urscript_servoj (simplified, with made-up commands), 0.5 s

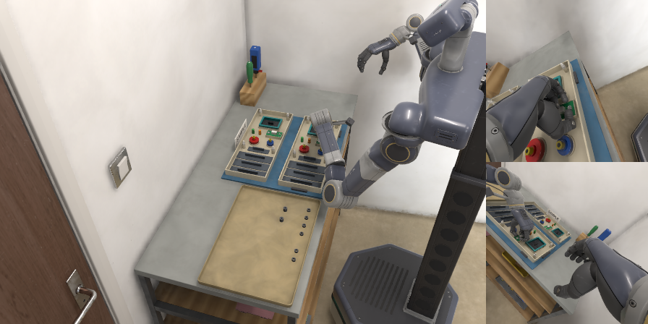R joints 89 47 -36 105 89 -108 -31, 353 -387 231, 11 22 -97, 84 50 21, 66, tips 14 6 125, 21 87 126, 4 87 125, -12 88 122, -28 89 109. L joints 4 32 -52 86 44 -70 -16, 408 -119 26, -11 -8 -99, -37 93 -3, 7, tips 18 -31 107, 19 -62 108, 6 -44 67, -10 -41 59, -22 -40 54. Torso joints 589. Base. Camera -84 1281 1228, 41 -63 -66, -86 -51 -5
right: servoj([1.5527, 0.8206, -0.6311, 1.8340, 1.5502, -1.8776, -0.5331])
right: rq_move(80)
right: set_thumb([0.014, 0.006, 0.125])
right: set_index([0.021, 0.087, 0.126])
right: set_middle([0.004, 0.087, 0.125])
right: set_ring([-0.012, 0.088, 0.122])
right: set_little([-0.028, 0.089, 0.109])
left: servoj([0.0648, 0.5623, -0.9072, 1.4970, 0.7630, -1.2191, -0.2763])
left: rq_move(237)
left: set_thumb([0.018, -0.031, 0.107])
left: set_index([0.019, -0.062, 0.108])
left: set_middle([0.006, -0.044, 0.067])
left: set_ring([-0.010, -0.041, 0.059])
left: set_little([-0.022, -0.040, 0.054])
set_torso([0.589])
set_base([0.000, 0.000, 0.0000])

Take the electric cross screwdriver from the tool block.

right: rq_move(79)
right: set_thumb([0.015, 0.006, 0.125])
right: set_ring([-0.012, 0.089, 0.122])
right: set_little([-0.027, 0.090, 0.109])
left: servoj([0.0415, 0.6466, -0.8681, 1.5724, 0.7946, -1.3329, -0.1909])
left: rq_move(238)
left: set_thumb([0.018, -0.032, 0.107])
left: set_index([0.018, -0.062, 0.108])
left: set_middle([0.006, -0.043, 0.074])
left: set_ring([-0.010, -0.040, 0.066])
left: set_little([-0.021, -0.040, 0.058])
set_base([0.000, 0.000, -0.0002])
